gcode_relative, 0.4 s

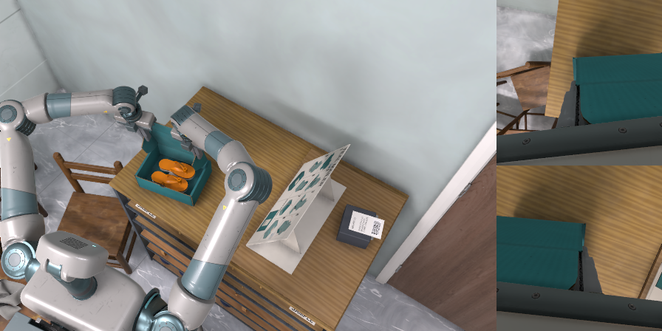R 649 -14 201, 17 1 -99, -4 -100 -2, 2. L 644 196 201, 17 0 -99, 11 -99 2, 2. Base. Camera -100 -524 1544, 49 21 -85, 39 -92 0

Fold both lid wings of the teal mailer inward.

T1 G91 G1 X1.2 Y-22.6 Z-24.0 A0.6 B-16.7 C1.6 S0.0
T2 G91 G1 X-3.3 Y-23.0 Z-23.4 A0.8 B-16.7 C1.3 S0.0
